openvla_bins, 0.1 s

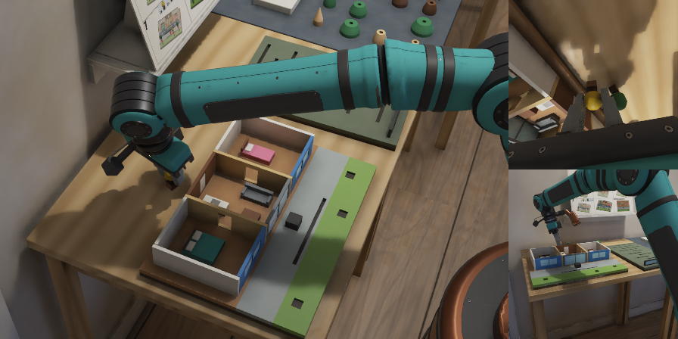R -149 7 1310, 12 47 87, -79 -49 37, 25. Camera 1830, 5 -66 -75

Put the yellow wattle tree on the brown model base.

128 128 128 128 128 128 2
